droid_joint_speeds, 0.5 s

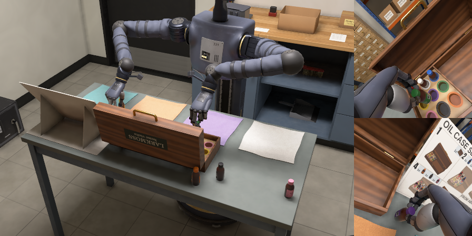R joints 77 73 -94 122 -136 57 -117, 494 -304 882, 0 0 -100, 100 0 0, 12, tips 15 32 124, 24 60 126, 6 60 125, -10 43 56, -22 42 51. L joints 112 46 -116 128 57 -71 92, 483 153 973, -1 1 -100, -100 -3 1, 12, tips 15 -32 125, 24 -59 126, 6 -59 125, -10 -43 56, -22 -42 51. Torso joints 675. Base. Camera 1613 860 1885, -67 -49 -56, -58 82 -1

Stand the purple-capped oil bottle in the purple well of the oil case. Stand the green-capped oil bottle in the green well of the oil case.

[0.00, 0.00, 0.00, 0.00, 0.00, 0.00, 0.00, 1.00, 0.000, 0.000, 0.000, 0.000, 0.000, 0.000, 0.000, 0.000, 0.000, 0.000, 0.000, 0.000, 0.000, 0.000, 0.000, -0.13, -0.33, 0.04, -0.25, -0.02, 0.07, 0.04, 1.00, 0.000, 0.000, 0.000, 0.000, 0.000, 0.000, 0.000, 0.000, 0.000, 0.000, 0.000, 0.000, 0.000, 0.000, 0.000, 0.000, 0.000, 0.000, 0.000]
